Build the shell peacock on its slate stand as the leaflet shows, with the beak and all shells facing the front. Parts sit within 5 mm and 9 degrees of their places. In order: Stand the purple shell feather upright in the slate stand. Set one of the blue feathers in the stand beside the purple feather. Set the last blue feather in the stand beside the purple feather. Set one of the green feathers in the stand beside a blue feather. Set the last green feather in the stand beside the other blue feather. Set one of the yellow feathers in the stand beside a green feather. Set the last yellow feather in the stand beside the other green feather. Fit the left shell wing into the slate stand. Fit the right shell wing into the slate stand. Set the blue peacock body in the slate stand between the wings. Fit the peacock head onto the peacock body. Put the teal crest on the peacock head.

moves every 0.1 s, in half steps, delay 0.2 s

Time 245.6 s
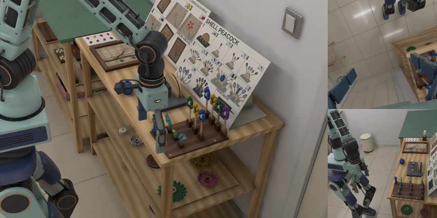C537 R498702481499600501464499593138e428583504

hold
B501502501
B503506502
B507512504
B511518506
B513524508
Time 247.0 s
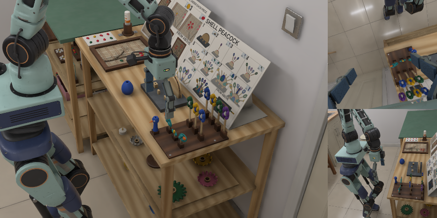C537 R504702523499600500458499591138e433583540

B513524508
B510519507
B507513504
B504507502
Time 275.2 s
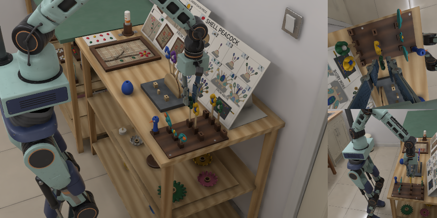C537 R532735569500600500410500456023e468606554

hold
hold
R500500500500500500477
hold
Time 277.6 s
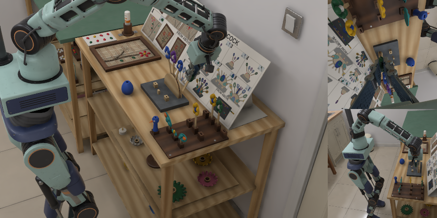C537 R533718588477586546410499456008e473616539

R495506520520500508500
R494506511
R497504506
R499504504500500500500
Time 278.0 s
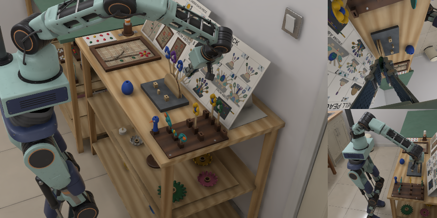C537 R532719593472577558410500456008e476623535

hold
hold
hold
R500510508
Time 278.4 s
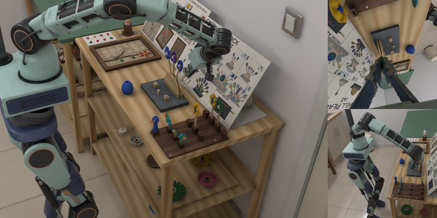C537 R532720593472577558410500456008e476624535

R500520517
R499520518
R496516513499500499500
R494512509
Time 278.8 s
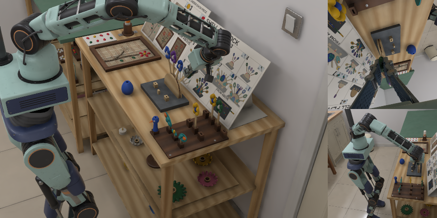C537 R531723596472576558410500456008e477625536

R496510507
R497510509
R496514510
R493516513
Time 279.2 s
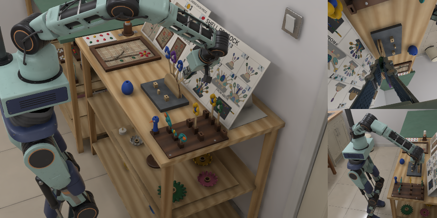C537 R531725598472577557410500456008e478626537

R492518514
R493516513
R496510507
R499504504
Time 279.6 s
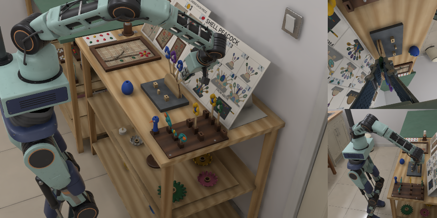C537 R529729601472577557410500456008e478627537

hold
R500500500
hold
R500500500500500500512
hold
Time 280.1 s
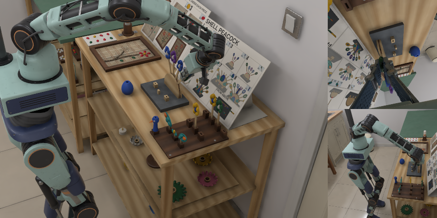C537 R529730601472577557410500456008e479627538

hold
hold
R501496496
R508478483
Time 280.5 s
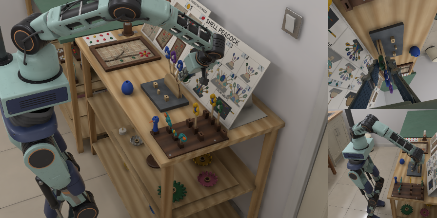C537 R529730601472577557410500456020e479627538

R518458467
R528452452493500499500
R536458443484500493500
R542474443477500489500
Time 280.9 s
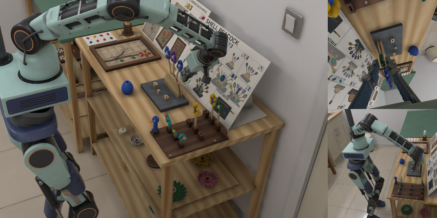C537 R532723596473578557410500456020e477624537

R545492446472500486503
R548500446469500486500
R546502447469500486500
R548500446469500483500
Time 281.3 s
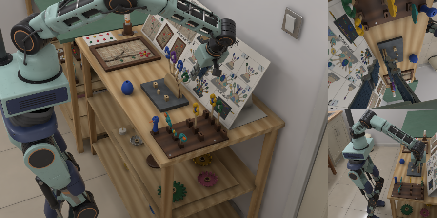C537 R541719583480589541410500456022e476620542

R546500447469500483500
R546502447467500485500
R545506449467500485500
R534524460472500486500
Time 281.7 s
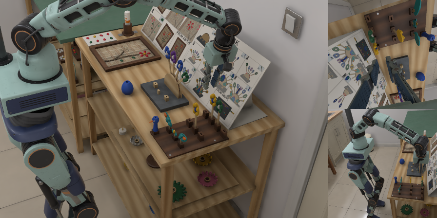C537 R551719571490598520410500456023e477619548

R520546474479500487500
R510562487487500493500
R501564496
R500548500
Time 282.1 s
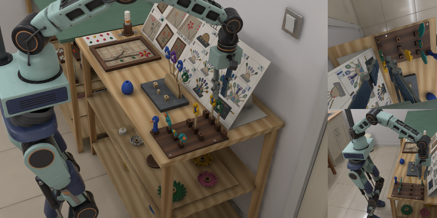C537 R558727564500600501410500456023e479621553

R500526500
R500510500
hold
hold
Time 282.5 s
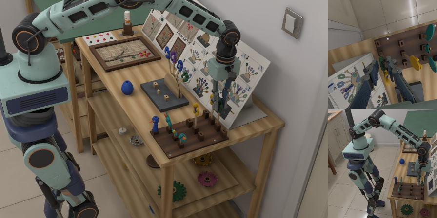C537 R558735564500600500410500456023e481624553

hold
R499500501500500500477
hold
R500500500
hold
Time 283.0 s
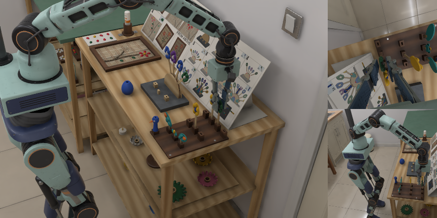C537 R558736564500600500410500456016e481624553

hold
hold
hold
hold
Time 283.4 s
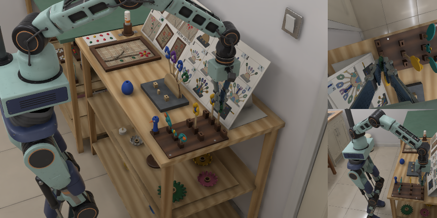C537 R558736564500600500410500456008e481624553

R499490499
R499470499
R499450499
R497440500
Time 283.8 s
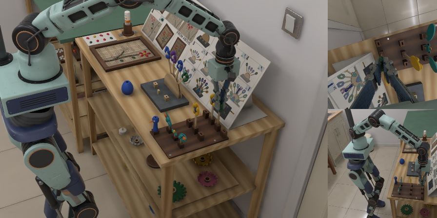C537 R558733564501600500410501456008e480622553

R486444497497500500500
R467456493496500499500
R446468501491500497500
R430476523489500494500
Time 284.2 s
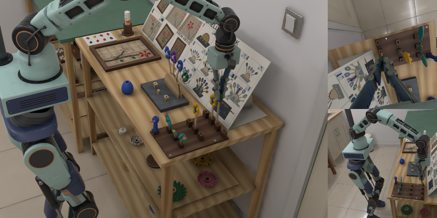C537 R554721563501600498410500456008e474614553

R424480552484500493500
R430482571483500495500
R440484578484500496500
R441484583486500494500
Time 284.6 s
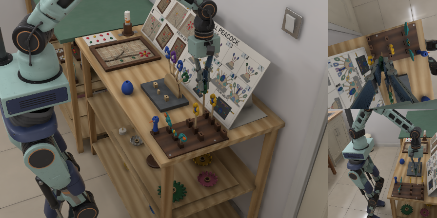C537 R539716572507599488410501456008e462599562

R439482583486500494500
R441482583486500494500
R443484584486500494500
R444484585486500494500
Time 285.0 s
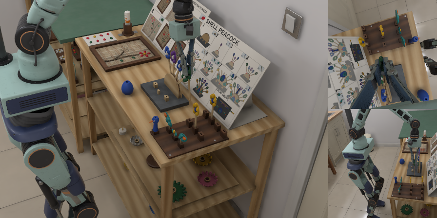C537 R525713591512597477410500456008e453593575

R444484588487502493500
R447486588487502493500
R451486590486500494500
R454490595486500494500
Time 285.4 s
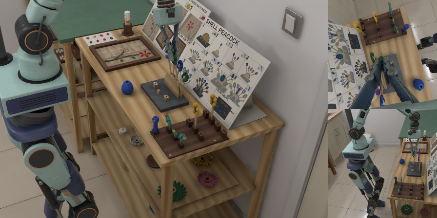C537 R513709609517593467410501457008e447592587

R456498594486500494500
R458506591487500493500
R458518594487500493500
R461530594484500493500
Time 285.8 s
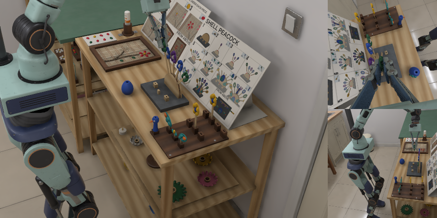C537 R503708630521588457410500456008e445597601

R471536589484500493500
R484540588486500492500
R505532572487498493500
R529520545490498493500
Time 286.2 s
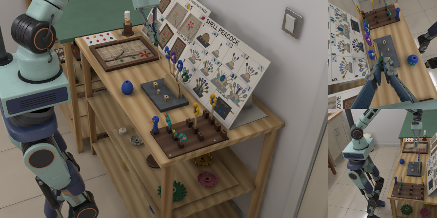C537 R497716650525580446410500457008e446613620

R536508521496500496500
R521504504
hold
hold
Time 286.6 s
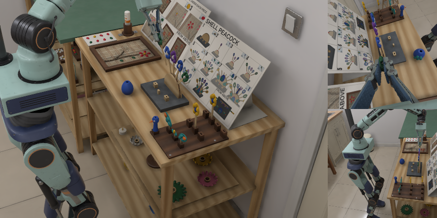C537 R502719656527577442410500457008e448623627

hold
hold
R501514490497498500500
R501528482496498499500
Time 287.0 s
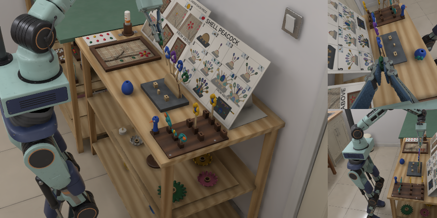C537 R502719656528577443410500457008e447622627

R504528482497498497500
R506520486
R506514489
R504510490
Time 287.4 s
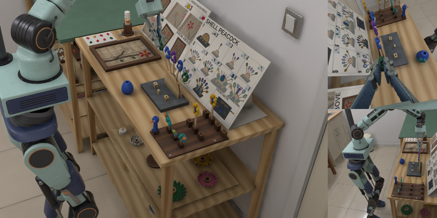C537 R503724652530575441411500455008e448623627

R503510491
R504512490
R507518487
R508520486
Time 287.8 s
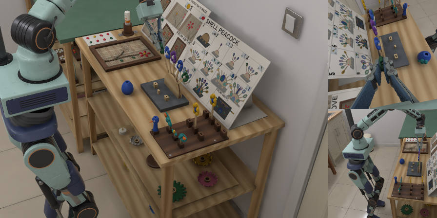C537 R503727650529576442411500455008e449624627

R507516487
R504510493
R501504496
hold
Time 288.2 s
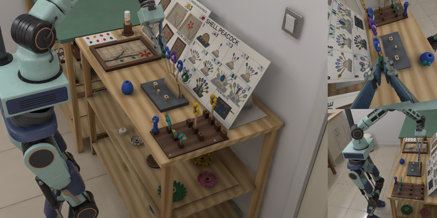C537 R505730648529576441410500455008e450624627

R500500500
hold
R500500500499500501512
hold
hold
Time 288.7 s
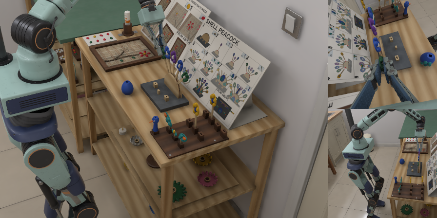C537 R505730648529576441411500455008e450625627

hold
R499496504
R490478518
R483454531
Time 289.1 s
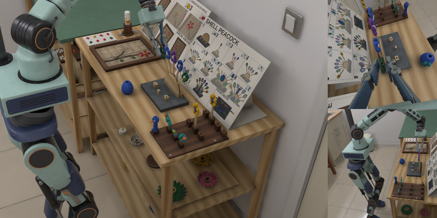C537 R505730648529575441411499455020e450625627

R489432520504500501500
R501422493510500504503
R518424459516502507500
R529434436517502508504
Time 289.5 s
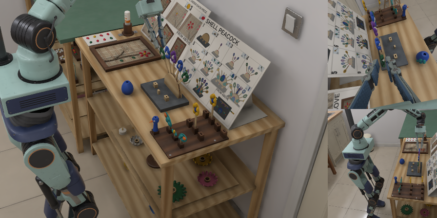C537 R503719652529577443411500455020e447617623

R536452420517500511500
R542466412517500511500
R542482409517500508500
R544494409517500508500
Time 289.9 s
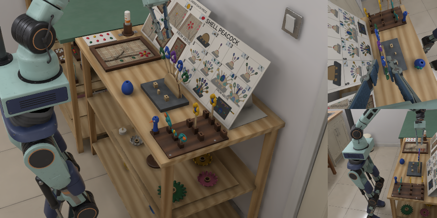C537 R510706637523586454411500455024e448602605

R544502406518502510500
R547508406517502508500
R549512410516500510500
R551514413516500510500
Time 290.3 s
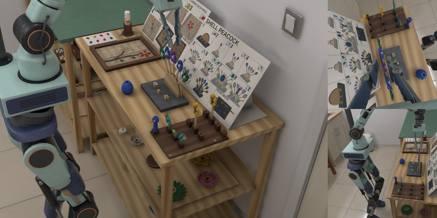C537 R520705617517593466410500456024e450595589

R556520415517500508500
R559526417517500508500
R561530423517500508500
R566532427517500508500
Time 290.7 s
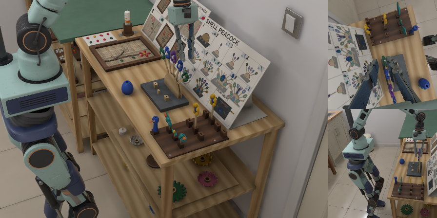C537 R531709598510597479410499456024e458597576

R566534430516500507500e553544437
R564538431517500505500
R553548440517500505500
R541560450514500506500
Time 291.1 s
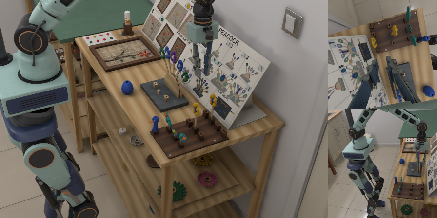C537 R546716582503600491410499456024e470607563

R524570473509500503500
R507572493
R500552503
R499530501
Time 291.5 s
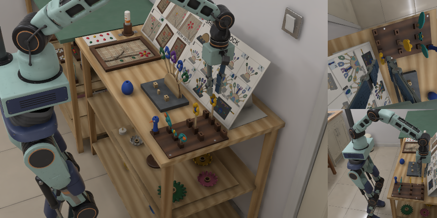C537 R553730573499600501410500456024e478619556

R499512499
hold
hold
R500500500500500500476
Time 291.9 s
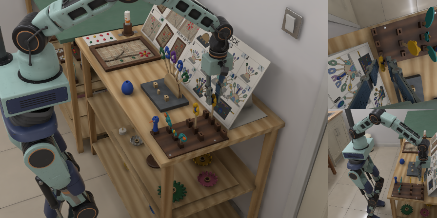C537 R553736573500600500410500456024e479620557

hold
hold
hold
R500498500
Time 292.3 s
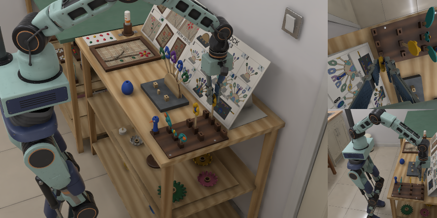C537 R553736573500600500410500456009e479620557

hold
R499496499
R499480499
R499462499
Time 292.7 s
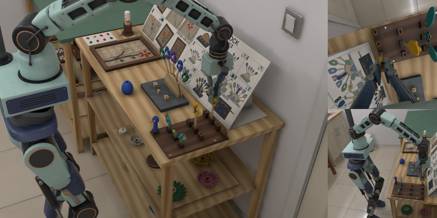C537 R553736573500600501410501456008e479620557

R497446500
R494442503497500500500
R482448516494500500500
R465458530490500496500
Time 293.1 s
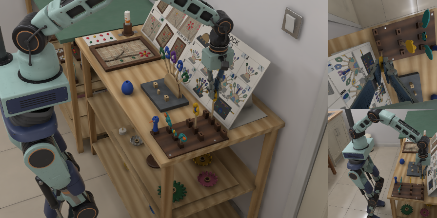C537 R553727573501600501410501456008e475615557

R441468546484500493500
R426476559480500492500
R419480566479500490500
R420480564479500490500
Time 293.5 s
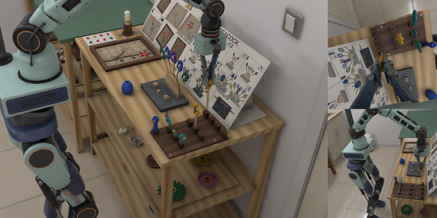C537 R543718581505600491410501456008e465602566

R419480566477500492500
R421482569477502492500
R427486574479502490500
R431490578479500490500
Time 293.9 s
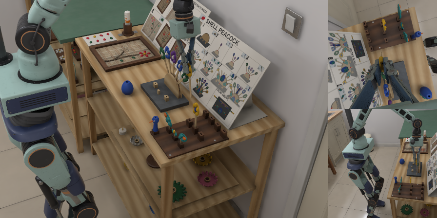C537 R525714595513596475410500456008e452594580

R437496584477500492500
R446502590477500492500
R451506592479500490500
R451508595479500490500
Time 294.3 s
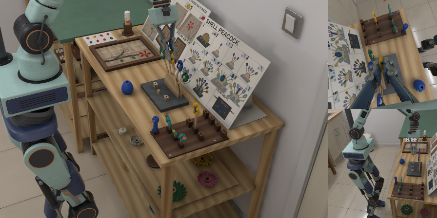C537 R510712613520589459410500456008e447595595

R454508595480500489500
R457512595480500489500
R457524592477500489500
R460536589477500489500
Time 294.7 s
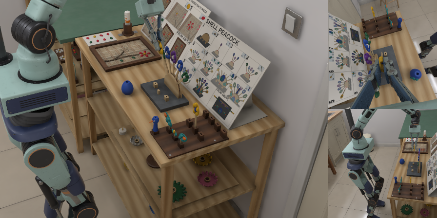C537 R500713634527579445410500456008e445606615

R464552585477500489500
R471562578479500487500
R484564571480498489500
R496562567480498489500
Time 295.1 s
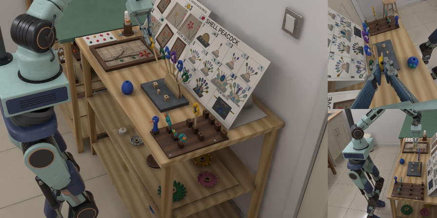C537 R491723653532566432410499457008e441630636

R517544551482498490500
R540522531486498492500
R537506511493498496500
R518504498
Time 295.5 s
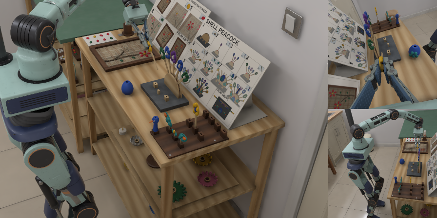C537 R492733666537552423410500457008e438662646

hold
hold
hold
hold
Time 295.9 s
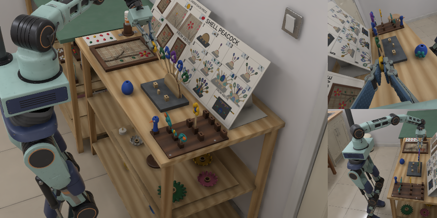C537 R496734666538550422410500456008e438664646

R508508489
R514514477499500499500
R514516474
R511514480
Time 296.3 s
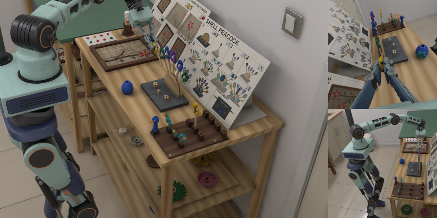C537 R497736664538550422410500456008e439663645

R508510486
R506506489
R506506489
R507508487
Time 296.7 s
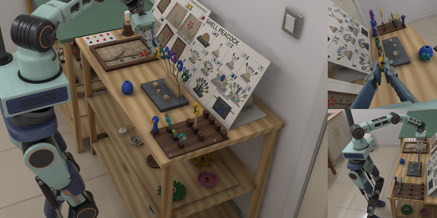C537 R499738660538549422410500456008e441661644

R508512483
R510514479
R508510483
R504506490
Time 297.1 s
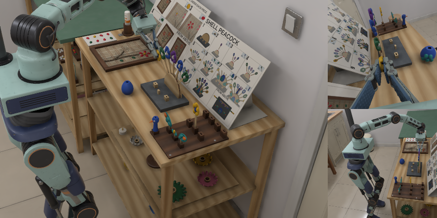C537 R501741657538549422410500456008e442659644

R501502496
hold
hold
R501500499499500501512
hold
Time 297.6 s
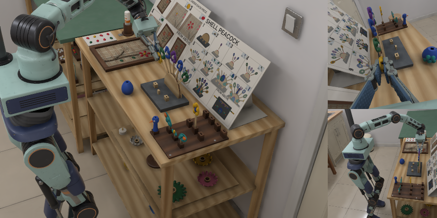C537 R501741655538549422410500456008e443658643

R501500499500500500500
hold
R499500501
hold
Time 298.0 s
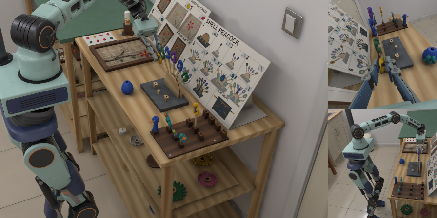C537 R502741655538549422410500456020e443658643

R493492513
R482478536
R479458541504500501500
R486436523509500506500
